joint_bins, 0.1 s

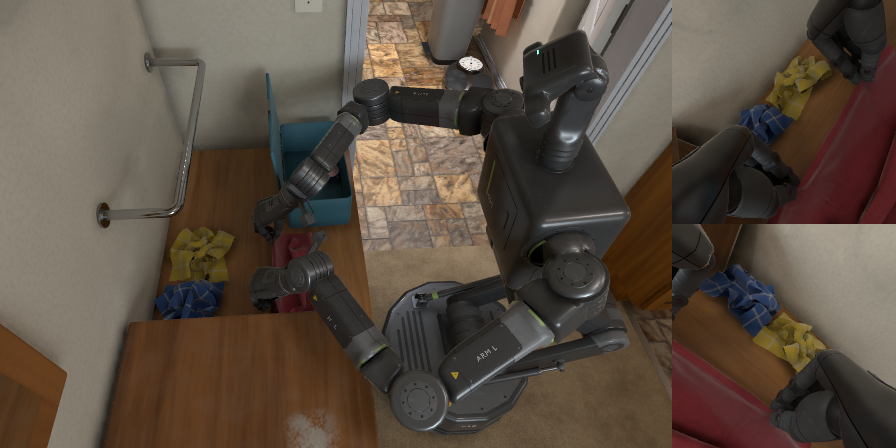R joints 82 31 -84 92 45 -67 60, 603 -98 78, 0 0 -100, 99 11 0, 0, tips 14 40 125, 20 51 126, 4 49 125, -12 48 122, -28 48 109. L joints 74 29 -72 91 46 -66 39, 595 72 78, 0 0 -100, -93 38 0, 0, tips 15 -42 125, 23 -51 126, 4 -50 125, -13 -47 121, -28 -49 110. Torso joints 199. Base. Camera 502 571 1021, -6 -60 -80, -100 5 3

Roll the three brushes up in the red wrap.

130 130 125 133 129 128 130 0 128 128 128 128 128 128 128 128 128 128 128 128 128 128 128 128 130 128 133 127 126 131 0 128 128 128 128 128 128 128 128 128 128 128 128 128 128 128 128 128 128 128
